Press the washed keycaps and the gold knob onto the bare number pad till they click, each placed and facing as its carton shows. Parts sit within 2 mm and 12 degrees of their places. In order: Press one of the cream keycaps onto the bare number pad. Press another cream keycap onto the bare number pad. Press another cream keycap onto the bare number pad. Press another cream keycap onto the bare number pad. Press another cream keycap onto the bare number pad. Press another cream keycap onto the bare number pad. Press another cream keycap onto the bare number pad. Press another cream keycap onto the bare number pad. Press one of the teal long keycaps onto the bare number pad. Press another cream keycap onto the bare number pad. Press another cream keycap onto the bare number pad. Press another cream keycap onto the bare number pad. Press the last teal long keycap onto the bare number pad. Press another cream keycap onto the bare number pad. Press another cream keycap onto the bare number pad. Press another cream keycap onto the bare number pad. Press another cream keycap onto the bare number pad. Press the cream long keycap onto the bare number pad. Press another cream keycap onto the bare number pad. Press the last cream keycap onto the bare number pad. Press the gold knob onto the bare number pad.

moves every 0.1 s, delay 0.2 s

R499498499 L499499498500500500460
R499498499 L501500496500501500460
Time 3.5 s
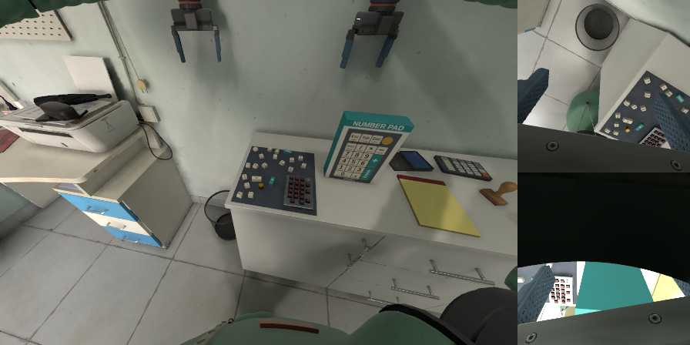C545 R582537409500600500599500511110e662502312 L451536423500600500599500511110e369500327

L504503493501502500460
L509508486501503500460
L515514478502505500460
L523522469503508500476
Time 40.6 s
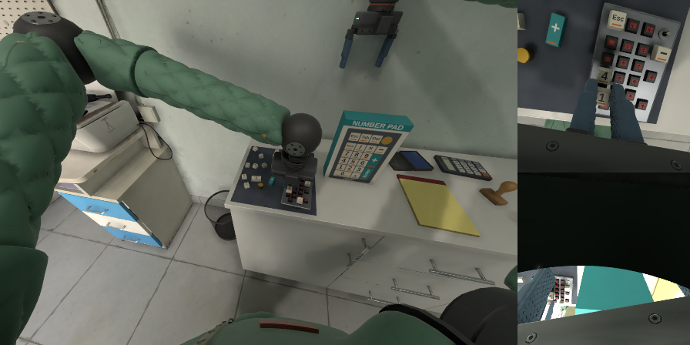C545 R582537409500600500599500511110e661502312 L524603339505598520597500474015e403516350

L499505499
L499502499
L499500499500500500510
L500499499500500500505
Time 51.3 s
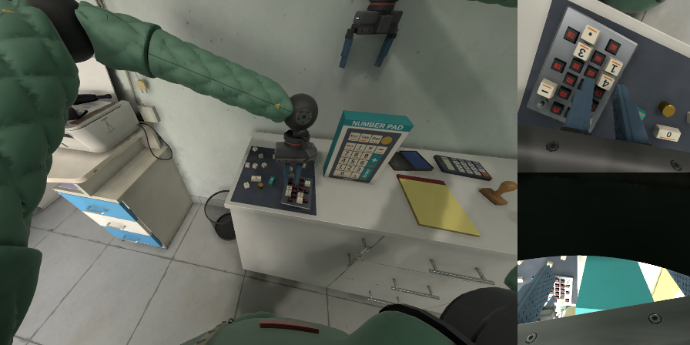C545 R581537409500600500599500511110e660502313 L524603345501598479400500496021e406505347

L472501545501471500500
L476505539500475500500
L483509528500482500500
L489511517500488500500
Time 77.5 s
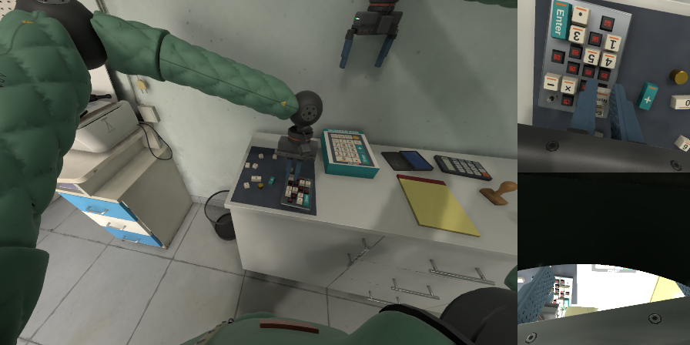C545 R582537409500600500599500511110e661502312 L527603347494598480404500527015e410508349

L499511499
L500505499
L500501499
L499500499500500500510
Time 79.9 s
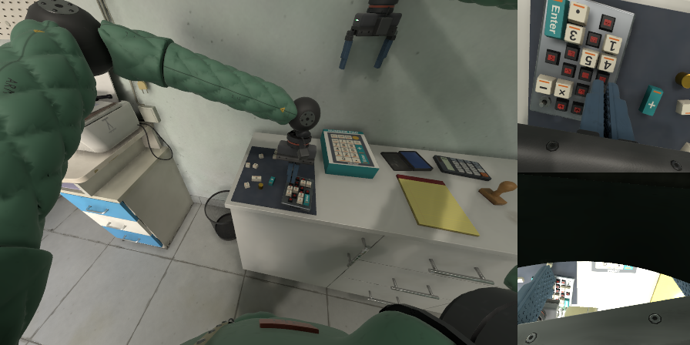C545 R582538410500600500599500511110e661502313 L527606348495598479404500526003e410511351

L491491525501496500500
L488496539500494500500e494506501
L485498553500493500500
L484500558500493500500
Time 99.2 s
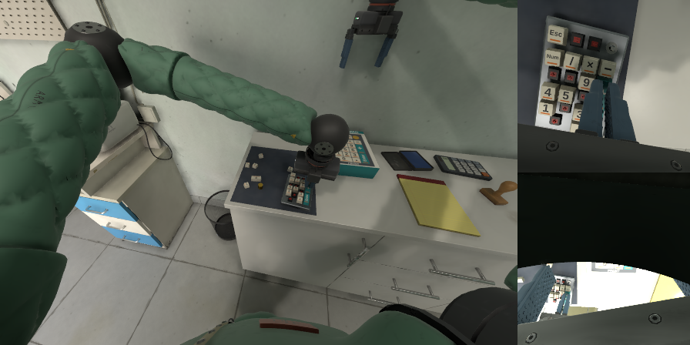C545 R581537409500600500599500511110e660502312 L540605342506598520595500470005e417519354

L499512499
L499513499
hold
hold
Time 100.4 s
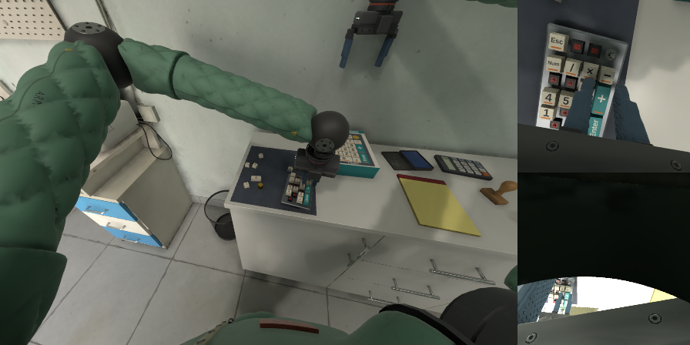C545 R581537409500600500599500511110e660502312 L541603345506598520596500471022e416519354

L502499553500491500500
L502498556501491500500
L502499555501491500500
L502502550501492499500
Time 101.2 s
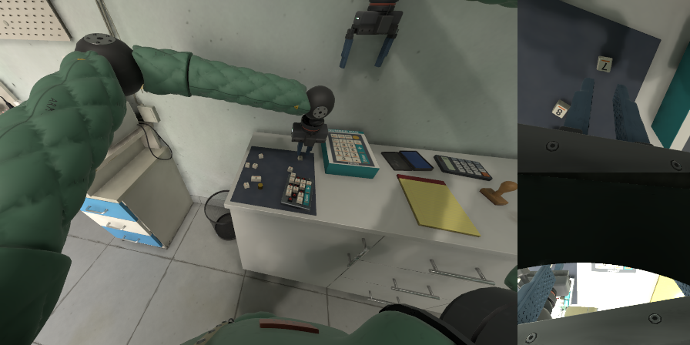C545 R581537409500600500599500511110e660502312 L542604383502598520600500492022e419524355

hold
L500498499
hold
L499499499
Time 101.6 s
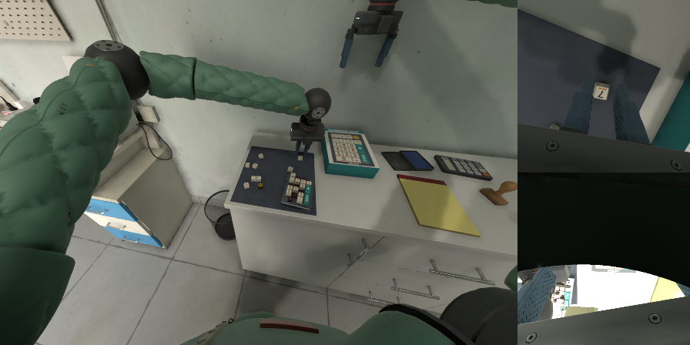C545 R581537409500600500599500511110e660502312 L542608388500598521600500496022e420526356

L499505499
L499512499
L500512499
L499508499
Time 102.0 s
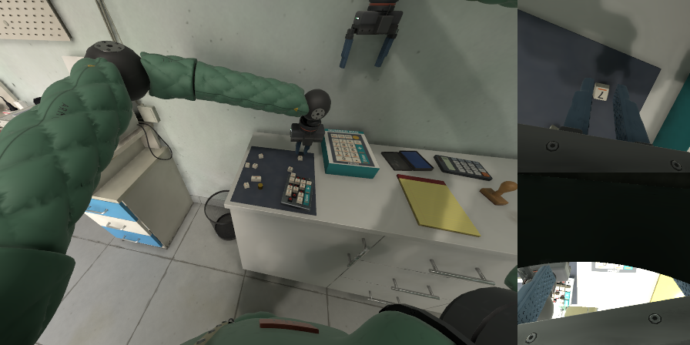C545 R581537409500600500599500511110e660502312 L543609389501598521600500496022e420527356

Le503503501
L499500499500500500489
hold
hold
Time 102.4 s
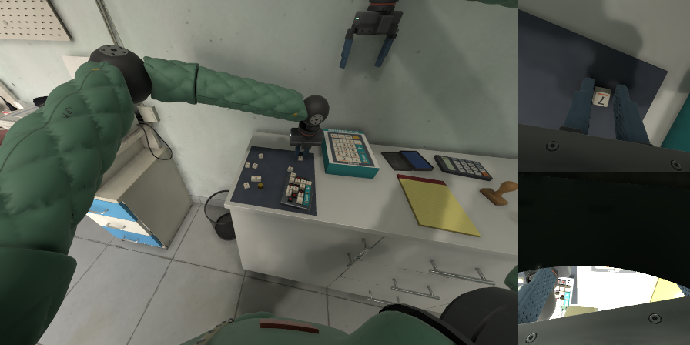C545 R581537409500600500599500511110e661502312 L542613389501598521600500496022e421529356

hold
L499497499
L499492499500500500495
L499485498500499500504
L498477496500495500500
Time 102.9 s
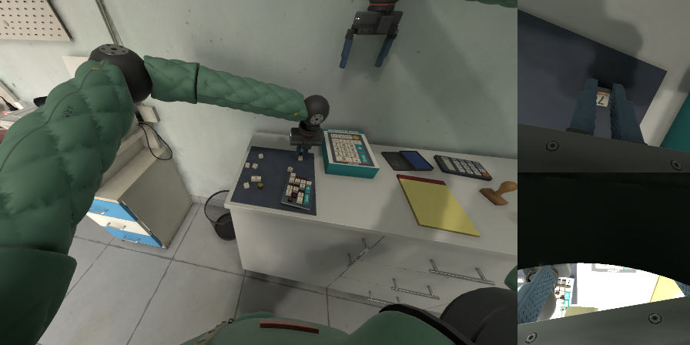C545 R581537409500600500599500511110e660502312 L543612389501598521600500496015e421528356

L496474493500489500500
L493479488500478500500
L491487483500468500500
L489494478500458500500
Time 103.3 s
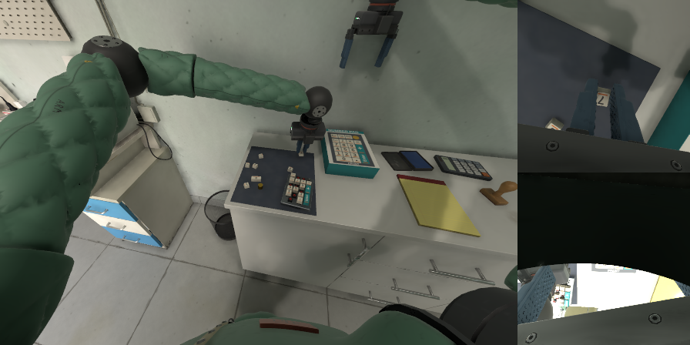C545 R581537409500600500599500511110e661502312 L542605387499598521600500503015e420524355

L487497475500453500500e507492499
L486499472500450500500
L486498471500450500500
L487499471500450500500
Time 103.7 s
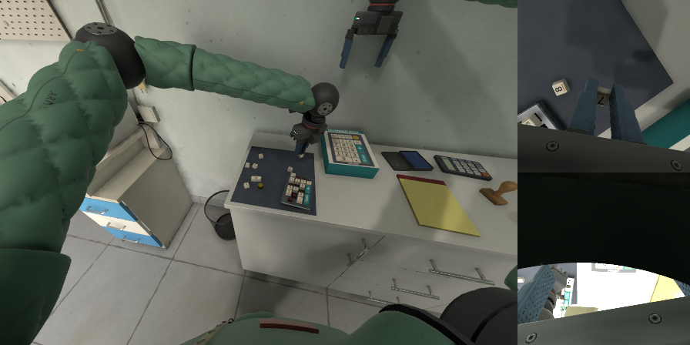C545 R581537409500600500599500511110e660502312 L538602379489598517583500555015e422519354

L488499472500449500500
L489499471500448500500e500497499
L490498470500449500500
L490498469500448500500
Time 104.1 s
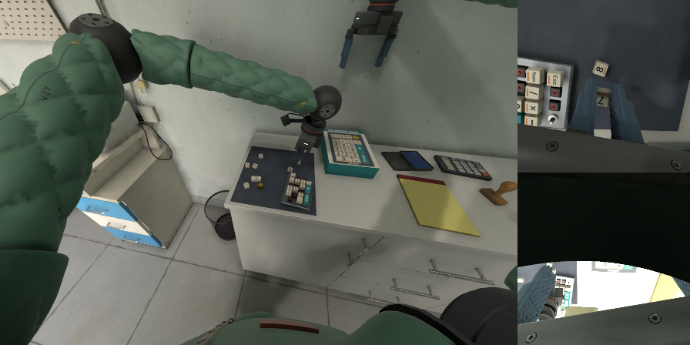C545 R581537409500600500599500511110e660502312 L533602368480598506527500596015e422516354

L491498470500449500500
L492499471500449500500e489495497
L492499472499450500500e487494496
L493499474499454500500
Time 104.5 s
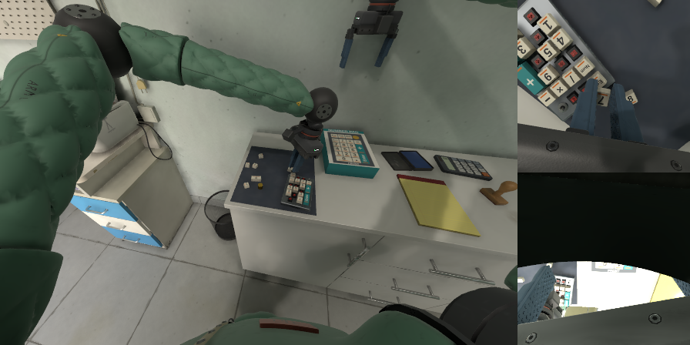C545 R581537409500600500599500511110e660502312 L529602356481598491456500590015e418513352

L495500478500460500500
L496500484500471500500
L498500490500482500500
L498500495500491500500
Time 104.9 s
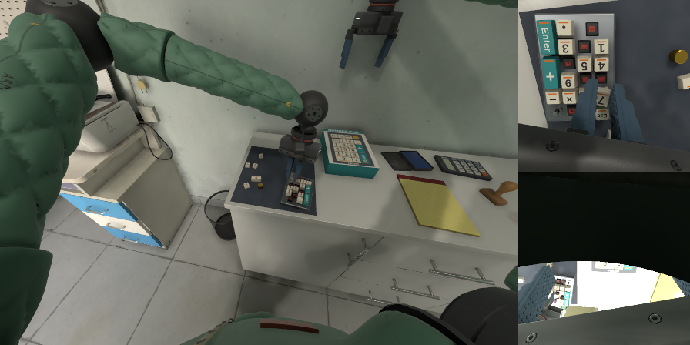C545 R582537409500600500599500511110e661502312 L527602346490598481411500546015e412509350

L499499498
L499499499
hold
L499500499
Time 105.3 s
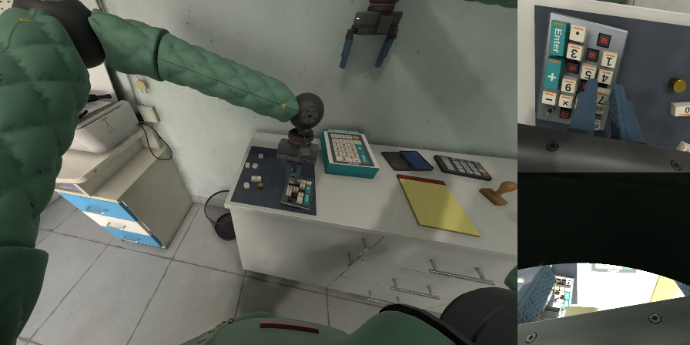C545 R582537409500600500599500511110e661502312 L526603344494598480405500530015e410508349

L499505499
L499510499
L499510499
L500505499
L500501499
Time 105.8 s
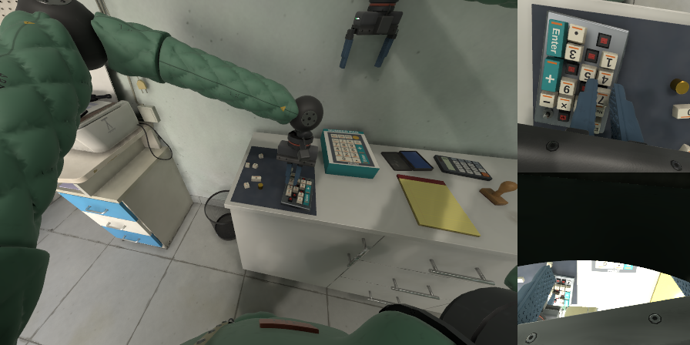C545 R582537409500600500599500511110e661502312 L526605344494598480405500530015e411509350

L499500499500500500510
L499499499500500500505
hold
hold
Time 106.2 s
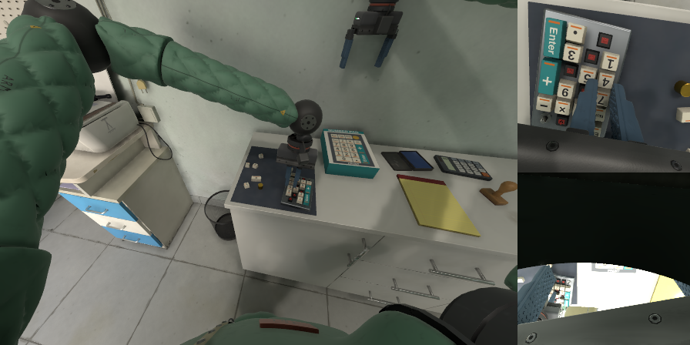C545 R582537409500600500599500511110e661502312 L526607344494598480405500530015e411510350

hold
L500494499
L500491499500500500487
L499492499
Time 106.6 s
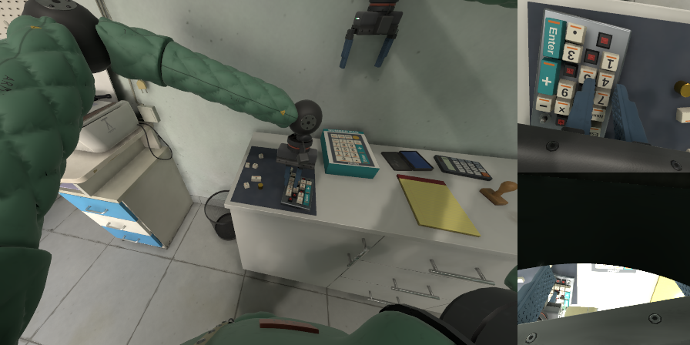C545 R582537409500600500599500511110e661502312 L526607344493598480405500530020e411510350

L499497499
L499503499
L499509499
L499512499
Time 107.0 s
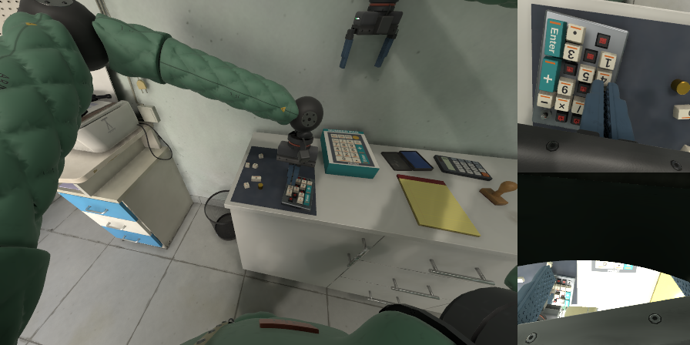C545 R582537409500600500599500511110e661502312 L526605344493598480405500530003e411509350

L500512499
L500513499
hold
hold
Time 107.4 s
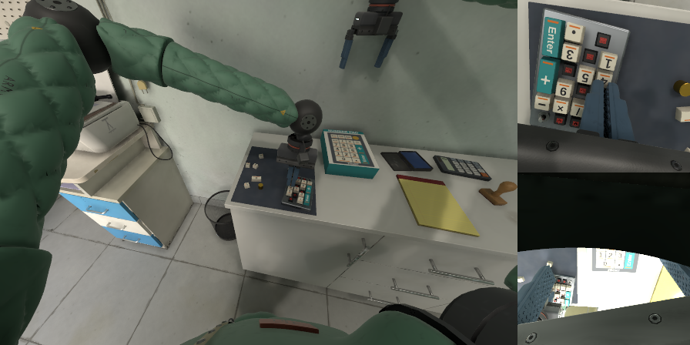C545 R582537409500600500599500511110e661502313 L527607344494598480405500530003e411511351

hold
L499502499
L499493500500500499518e500498499
L497488504501498499500
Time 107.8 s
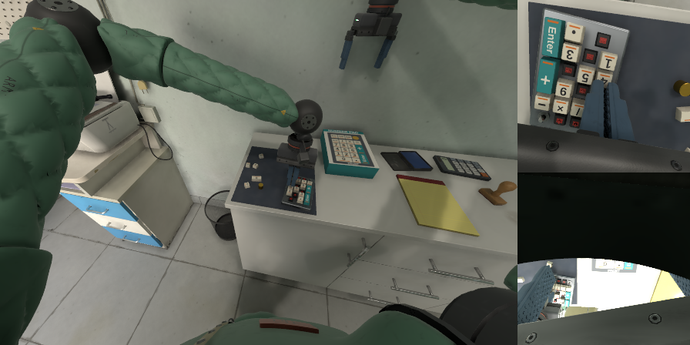C544 R582538410500600500599500511110e661503313 L527607344493598480405500530003e412511351

L493487510501496500500
L486491520500492500500
L480496532500487500500
L475499544500483500500
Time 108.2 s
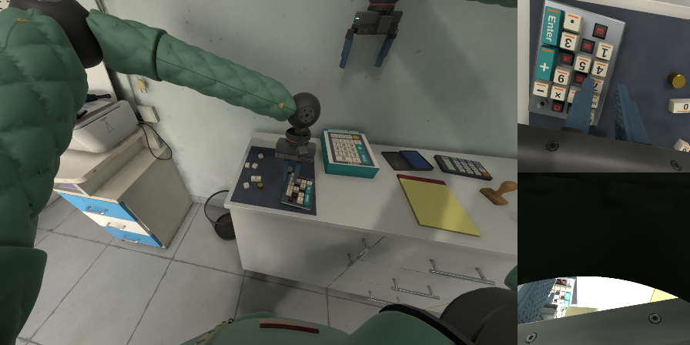C545 R581537409500600500599500511110e660502312 L525603347494598480404500526021e409508349

L472500551500481500500
L471499553500481500500
L472499551501481500500
L473501547501482500500e487508498
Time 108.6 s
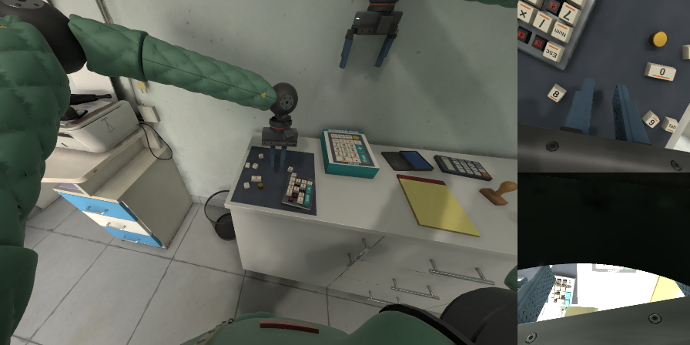C545 R582537409500600500599500511110e661502312 L513603368500598478400500500021e397511346

L477505541501484500500e492509500
L484509529501489500500
L490511518500493500500
L495507508
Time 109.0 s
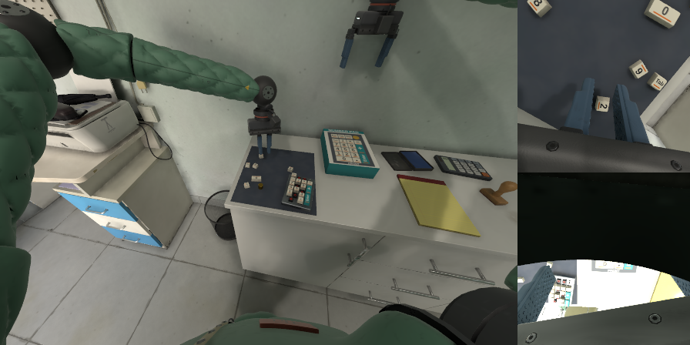C545 R582537409500600500599500511110e661502312 L504605385505598479403500477021e392513345

hold
L499499498
hold
hold
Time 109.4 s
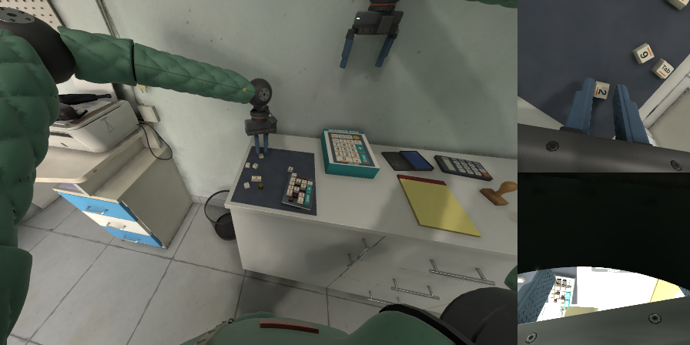C545 R582537409500600500599500511110e661502312 L503607387505598479403500475021e391514345

hold
L500506499
L500512499
L500512499
L499506500
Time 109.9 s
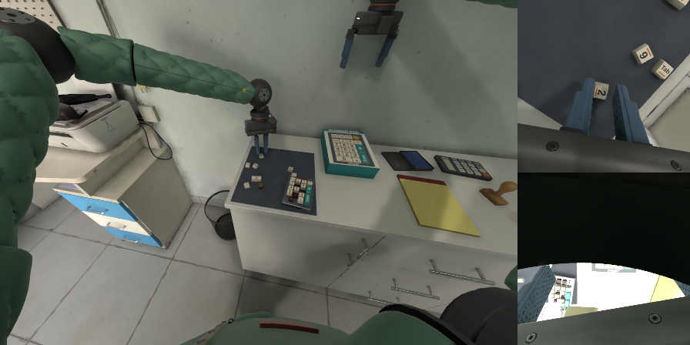C545 R582537409500600500599500511110e661502312 L503608387505598479403500475021e391515345

L499502499
L499500499501500500490
hold
hold
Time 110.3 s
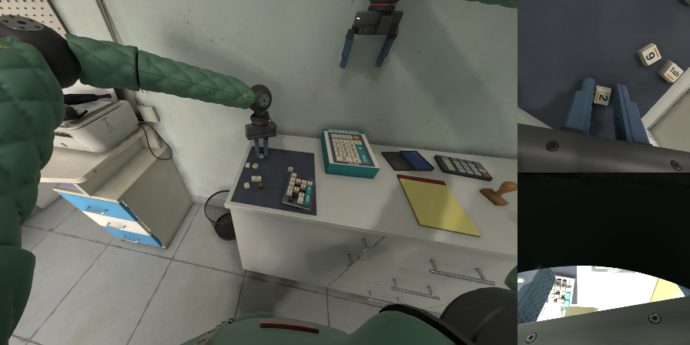C545 R582537409500600500599500511110e661502312 L503612387505598479403500475021e392517346

L499499499500500500495
L499498499
L499493499500500500495
L500486498500501500500
L501477494500505500500
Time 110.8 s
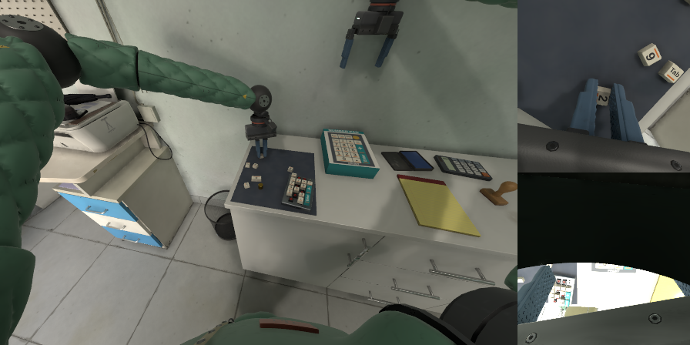C545 R582537409500600500599500511110e661502312 L503612387505598480403500475015e392517346

L503473489500511500500
L507479479500522500500
L511488470500533500500e515498505
L515495462500542500500
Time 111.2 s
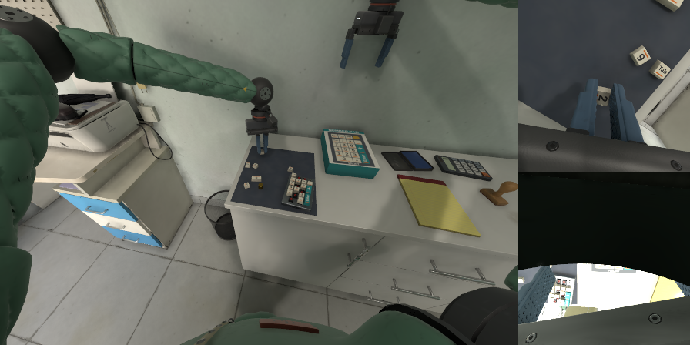C545 R582537409500600500599500511110e661502312 L504605385504598480402500482015e392513345

L516497459500547500500
L516499457500549500500
L517498456500550500500
L518498457499550500500e526504509
